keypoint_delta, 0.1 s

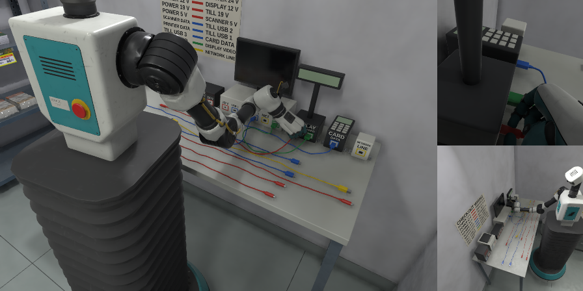R 335 675 1014, 26 91 33, 78 0 -63, 0, tips 16 35 106, 19 55 108, 7 45 63, -10 43 56, -22 42 51. Base. Camera 695, 2 59 81, 100 -3 0

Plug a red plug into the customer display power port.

R503497504500500500500500500t505517491i504483489m500500500r500500500l500500500 B500500500
